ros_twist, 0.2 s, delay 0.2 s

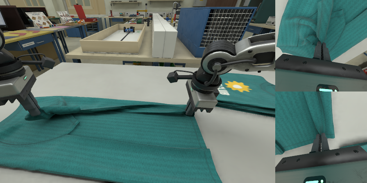R 438 -144 829, 19 0 -98, 98 0 19, 5. L 347 341 872, 0 0 -100, -88 -48 0, 3. Base. Head 6 36. Camera 127 9 1123, 81 8 -58, 10 -100 0

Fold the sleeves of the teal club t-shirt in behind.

right_twist: {linear: {x: 0.000, y: 0.000, z: 0.000}, angular: {x: 0.00, y: 0.00, z: 0.00}}
right_gripper: {position: 0.004}
left_twist: {linear: {x: 0.094, y: 0.009, z: 0.116}, angular: {x: 0.08, y: -0.05, z: -0.34}}
left_gripper: {position: 0.003}
cmd_vel: {linear: {x: 0.000, y: 0.000}, angular: {z: 0.00}}
head: {pan: 0.00, tilt: 0.00}
